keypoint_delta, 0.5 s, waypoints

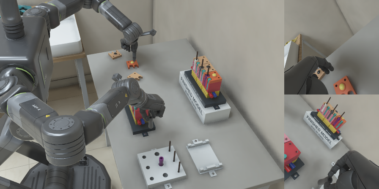R 25 859 807, 1 100 0, 85 -1 52, 6, tips 15 31 124, 16 58 125, 6 44 66, -10 41 59, -21 41 53. L -60 963 1354, 0 100 0, 23 0 -97, 72, tips 15 -3 124, 24 -90 126, 7 -90 125, -10 -40 66, -22 -39 59. Base. Camera 1037, -1 68 73, 100 1 0

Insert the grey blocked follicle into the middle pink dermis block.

R442461638505499508499499495t501513497i502489497m500501498r500501498l500501498 L500500500500499500500500500t500500500i500500500m500500500r500499499l500500499 B500500500
